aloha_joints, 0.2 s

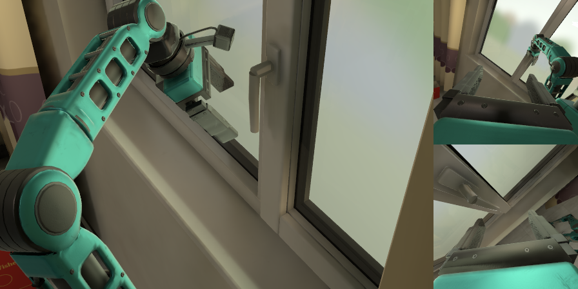R joints 162 -17 121 87 -3 77 72, 295 -495 1336, -17 -53 -83, -84 52 -17, 94. L joints 85 45 -13 132 -83 70 50, 291 90 1397, 46 -89 -7, -85 -46 27, 94. Torso joints 209. Camera -300 -100 1907, 63 -40 -67, -56 -83 -3
[1.486, 0.791, -0.218, 2.300, -1.452, 1.228, 0.866, 1.00, 2.825, -0.289, 2.117, 1.513, -0.057, 1.339, 1.263, 1.00, 0.209]

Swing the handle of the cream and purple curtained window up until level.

[1.485, 0.791, -0.219, 2.300, -1.452, 1.228, 0.866, 1.00, 2.837, -0.317, 2.140, 1.587, -0.100, 1.221, 1.165, 1.00, 0.209]
